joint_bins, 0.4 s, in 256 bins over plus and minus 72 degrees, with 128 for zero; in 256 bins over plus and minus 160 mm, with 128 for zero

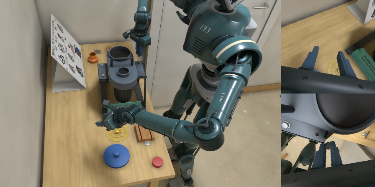R joints 92 62 -103 136 -98 82 46, 308 -212 252, 0 -1 -100, 50 -87 0, 12. L joints 70 52 -95 97 -113 25 9, 550 153 186, 51 -51 -69, -71 -71 0, 45. Torso joints 492. Base. Camera 598 860 1084, -20 -67 -72, -97 22 6

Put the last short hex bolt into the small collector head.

125 116 128 125 125 127 138 0 128 128 128 128 128 128 128 104 128 128 128 128
